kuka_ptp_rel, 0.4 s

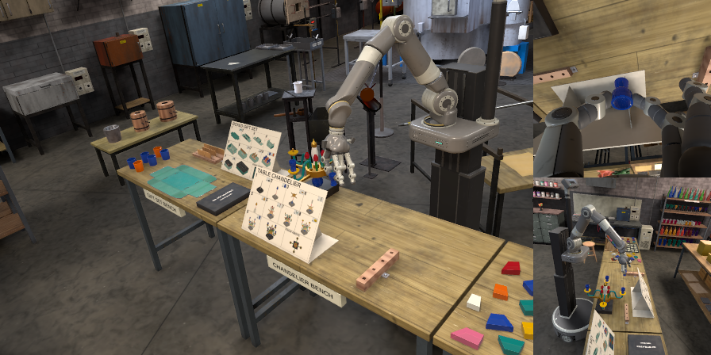R joints 23 25 16 110 -17 39 -101, 616 -76 1118, 21 2 -98, 4 100 3, 25, tips 0 -25 175, 30 95 176, 0 23 177, -30 102 174. Torso joints 916. Base. Camera 1587 1199 1958, -41 -79 -46, -84 52 -14

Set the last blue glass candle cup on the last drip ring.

PTP_REL {A1 8.09, A2 -2.21, A3 -1.38, A4 -1.55, A5 1.87, A6 4.02, A7 -5.97}
GRIP(9.9)
